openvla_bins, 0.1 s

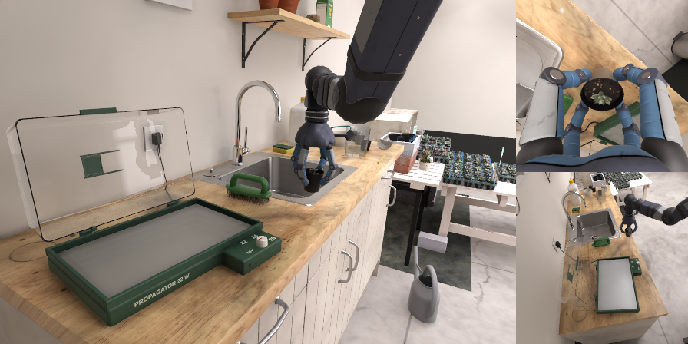R 145 14 891, -3 96 29, -65 21 -73, 47, tips 0 -32 147, 33 0 146, 0 31 147, -30 0 146. Base. Camera 388, 3 -96 -29

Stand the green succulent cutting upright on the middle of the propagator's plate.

110 127 125 128 118 125 55 128 128 128 128 128 128 128 128 128 128 128 128 128 128 128
